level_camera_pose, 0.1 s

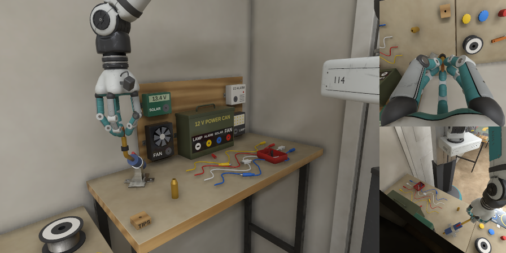R -176 135 572, 0 100 0, -92 0 40, 17, tips 0 -16 146, 16 -5 146, 10 13 146, -10 13 146, -15 -5 146. Camera 1194, -1 23 97, 100 4 0
R456534393500600500408500540017t500500500i500500500m500500500r500500500l500500500

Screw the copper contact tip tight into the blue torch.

R456534393500600500400500497016t500499500i501500500
